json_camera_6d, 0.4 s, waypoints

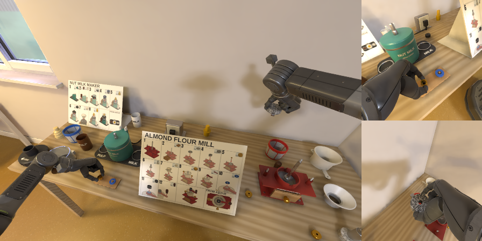R 388 -56 613, -2 44 90, 100 -2 3, 32, tips 15 15 124, 15 80 125, 6 45 62, -10 43 56, -22 42 51. L -390 267 713, 37 83 41, -49 55 -68, 7, tips 15 -30 124, 16 -60 126, 7 -45 63, -10 -41 57, -22 -42 51. Base. Camera 691, 0 -78 -63
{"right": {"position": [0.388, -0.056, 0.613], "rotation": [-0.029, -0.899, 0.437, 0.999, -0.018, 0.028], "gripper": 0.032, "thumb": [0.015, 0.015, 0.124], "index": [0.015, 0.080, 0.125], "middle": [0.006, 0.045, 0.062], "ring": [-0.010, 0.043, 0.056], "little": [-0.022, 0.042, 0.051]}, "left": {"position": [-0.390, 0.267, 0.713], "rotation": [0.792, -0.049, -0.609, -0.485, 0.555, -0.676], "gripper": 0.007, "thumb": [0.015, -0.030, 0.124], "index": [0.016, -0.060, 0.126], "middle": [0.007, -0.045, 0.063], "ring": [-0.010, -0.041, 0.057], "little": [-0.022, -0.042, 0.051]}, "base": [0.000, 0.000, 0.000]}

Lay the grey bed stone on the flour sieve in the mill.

{"right": {"position": [0.388, -0.056, 0.613], "rotation": [-0.029, -0.899, 0.436, 0.999, -0.018, 0.029], "gripper": 0.017, "thumb": [0.017, 0.041, 0.118], "index": [0.018, 0.053, 0.119], "middle": [0.006, 0.045, 0.062], "ring": [-0.010, 0.044, 0.055], "little": [-0.021, 0.041, 0.052]}, "left": {"position": [-0.391, 0.211, 0.668], "rotation": [0.791, -0.049, -0.609, -0.486, 0.555, -0.675], "gripper": 0.000, "thumb": [0.016, -0.042, 0.121], "index": [0.017, -0.050, 0.121], "middle": [0.007, -0.045, 0.063], "ring": [-0.010, -0.043, 0.056], "little": [-0.022, -0.042, 0.051]}, "base": [0.000, 0.000, 0.000]}
